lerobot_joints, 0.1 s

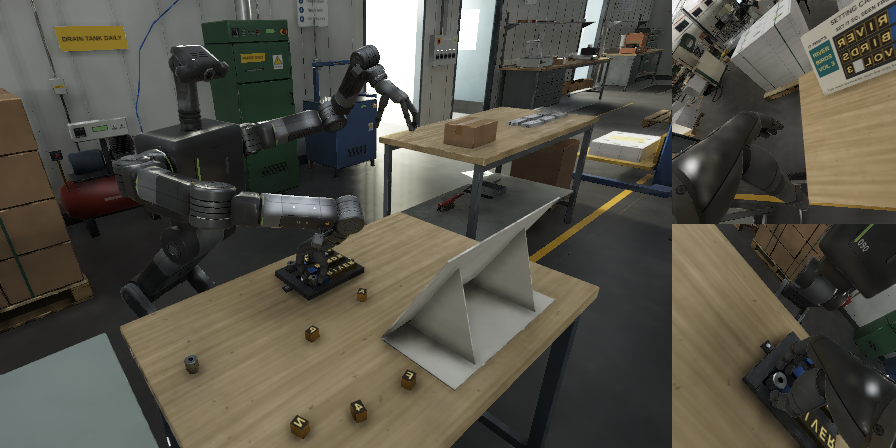R joints 95 14 -103 56 125 -104 -133, 489 -101 43, 0 1 -100, -100 9 0, 31, tips 15 24 124, 24 70 125, 6 70 125, -10 40 66, -21 39 60. L joints 105 52 -56 86 73 -100 27, 540 340 356, 0 0 -100, -100 1 0, 96, tips 15 12 123, 21 -106 124, 4 -106 125, -13 -107 122, -28 -104 102. Torso joints 244. Base. Camera 980 -852 612, -44 79 -42, 88 47 -4
{"right_j1.pos": 94.6, "right_j2.pos": 13.7, "right_j3.pos": -103.2, "right_j4.pos": 56.0, "right_j5.pos": 124.8, "right_j6.pos": -104.2, "right_j7.pos": -132.6, "right_grip.pos": 32, "right_thumb_x.pos": 15.1, "right_thumb_y.pos": 23.9, "right_thumb_z.pos": 124.4, "right_index_x.pos": 23.7, "right_index_y.pos": 69.6, "right_index_z.pos": 125.0, "right_middle_x.pos": 6.4, "right_middle_y.pos": 70.0, "right_middle_z.pos": 125.3, "right_ring_x.pos": -9.7, "right_ring_y.pos": 40.2, "right_ring_z.pos": 65.8, "right_little_x.pos": -21.1, "right_little_y.pos": 38.7, "right_little_z.pos": 59.9, "left_j1.pos": 104.8, "left_j2.pos": 52.3, "left_j3.pos": -55.8, "left_j4.pos": 85.9, "left_j5.pos": 72.8, "left_j6.pos": -100.2, "left_j7.pos": 26.6, "left_grip.pos": 100, "left_thumb_x.pos": 15.1, "left_thumb_y.pos": 12.0, "left_thumb_z.pos": 123.1, "left_index_x.pos": 21.1, "left_index_y.pos": -105.7, "left_index_z.pos": 124.2, "left_middle_x.pos": 4.0, "left_middle_y.pos": -106.2, "left_middle_z.pos": 125.3, "left_ring_x.pos": -12.5, "left_ring_y.pos": -106.9, "left_ring_z.pos": 121.5, "left_little_x.pos": -28.1, "left_little_y.pos": -104.4, "left_little_z.pos": 102.2, "t1.pos": 244.1, "forward.pos": 0.0, "left.pos": 0.0, "turn_left.pos": 0.0}

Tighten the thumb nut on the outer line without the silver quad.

{"right_j1.pos": 95.4, "right_j2.pos": 9.5, "right_j3.pos": -105.0, "right_j4.pos": 55.1, "right_j5.pos": 118.0, "right_j6.pos": -109.9, "right_j7.pos": -147.6, "right_grip.pos": 33, "right_thumb_x.pos": 15.0, "right_thumb_y.pos": 23.5, "right_thumb_z.pos": 123.6, "right_index_x.pos": 23.7, "right_index_y.pos": 69.6, "right_index_z.pos": 124.9, "right_middle_x.pos": 6.5, "right_middle_y.pos": 70.0, "right_middle_z.pos": 125.2, "right_ring_x.pos": -9.7, "right_ring_y.pos": 40.3, "right_ring_z.pos": 65.8, "right_little_x.pos": -20.8, "right_little_y.pos": 38.6, "right_little_z.pos": 60.0, "left_j1.pos": 104.7, "left_j2.pos": 52.3, "left_j3.pos": -55.9, "left_j4.pos": 86.0, "left_j5.pos": 72.7, "left_j6.pos": -100.1, "left_j7.pos": 26.7, "left_grip.pos": 100, "left_thumb_x.pos": 15.1, "left_thumb_y.pos": 12.0, "left_thumb_z.pos": 123.1, "left_index_x.pos": 21.1, "left_index_y.pos": -105.7, "left_index_z.pos": 124.2, "left_middle_x.pos": 4.0, "left_middle_y.pos": -106.2, "left_middle_z.pos": 125.3, "left_ring_x.pos": -12.5, "left_ring_y.pos": -106.9, "left_ring_z.pos": 121.5, "left_little_x.pos": -28.1, "left_little_y.pos": -104.4, "left_little_z.pos": 102.2, "t1.pos": 244.7, "forward.pos": 0.1, "left.pos": 0.0, "turn_left.pos": 0.0}
